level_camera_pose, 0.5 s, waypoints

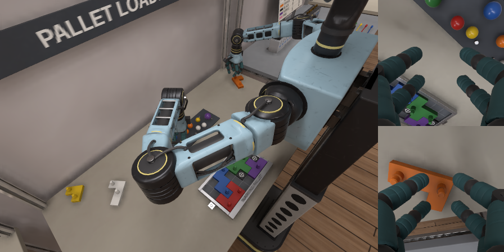R 223 717 1032, 0 100 0, -57 0 82, 25, tips 19 -20 131, 19 20 131, -19 20 131, -19 -20 131. L -87 640 483, 0 100 0, 2 0 100, 39, tips 19 28 131, 19 -28 131, -19 -28 131, -19 28 131. Base. Camera 1651, -6 76 65, 100 8 0
R556679508500600500443500582025t500500500i500500500m500500500r500500500 L478660371500600500502500600039t500500500i500500500m500500500r500500500 B500500500

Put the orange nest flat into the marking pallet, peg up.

R556690508500600500443500582025r500499500 Lm500499501r500501501
